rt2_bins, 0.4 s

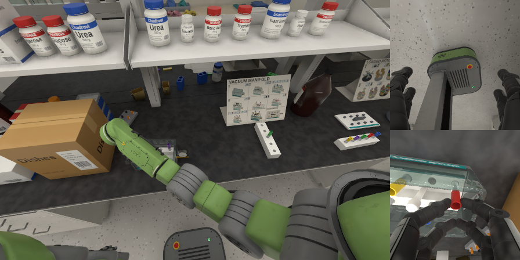R 526 225 1035, 27 3 -96, -5 100 2, 10, tips 18 -11 147, 18 15 147, -18 7 146, -18 -4 146. L 98 436 694, -7 -28 -96, 97 -26 0, 126, tips 18 74 147, 18 -74 147, -18 -74 147, -18 74 147. Base. Head -8 51. Camera 107 -7 1683, 62 -9 -78, -14 -99 0

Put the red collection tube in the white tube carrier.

0 128 128 128 128 128 128 225 128 119 131 128 142 133 128 139 133 128 116 133 128 128 128 128 128 128 0 128 128 128 128 128 128 128 128 128 128 128 128 128 128 128 128 128
